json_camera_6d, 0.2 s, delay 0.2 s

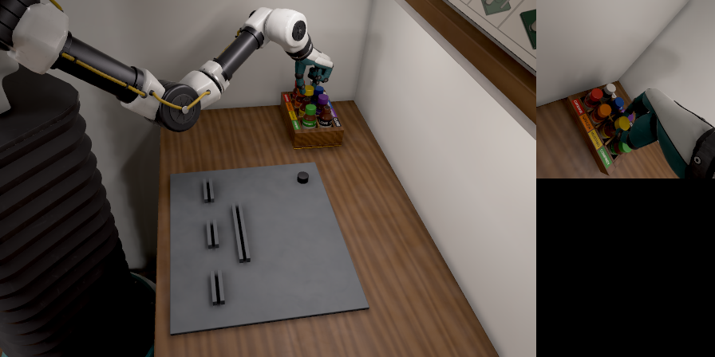R 107 -240 1155, -4 73 68, 78 -41 48, 12, tips 15 28 124, 16 65 125, 7 45 62, -10 42 56, -22 42 51. Base. Camera 735, 3 -74 -67
{"arm": {"position": [0.107, -0.240, 1.155], "rotation": [-0.626, -0.548, 0.555, 0.779, -0.406, 0.477], "gripper": 0.012, "thumb": [0.015, 0.028, 0.124], "index": [0.016, 0.065, 0.125], "middle": [0.007, 0.045, 0.062], "ring": [-0.010, 0.042, 0.056], "little": [-0.022, 0.042, 0.051]}, "base": [0.000, 0.000, 0.000]}

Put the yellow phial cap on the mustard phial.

{"arm": {"position": [0.106, -0.234, 1.158], "rotation": [-0.626, -0.538, 0.564, 0.780, -0.416, 0.468], "gripper": 0.000, "thumb": [0.017, 0.041, 0.121], "index": [0.017, 0.053, 0.122], "middle": [0.007, 0.045, 0.063], "ring": [-0.011, 0.043, 0.056], "little": [-0.022, 0.042, 0.051]}, "base": [0.000, 0.000, 0.000]}
